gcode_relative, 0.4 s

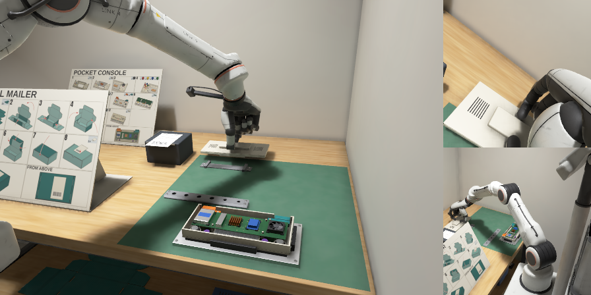R 743 -403 840, 2 0 -100, 100 -6 2, 18, tips 24 39 155, 24 94 157, 9 62 90, -14 59 81, -31 59 73. Base. Camera -175 -573 1199, 91 21 -36, 21 -98 -4

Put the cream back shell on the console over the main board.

G91 G1 X-71.6 Y-13.4 Z20.2 A0.0 B0.0 C0.0 S2.8
M100 (middle) 0.0 1.3 -0.5
M100 (ring) 0.4 1.6 -1.5
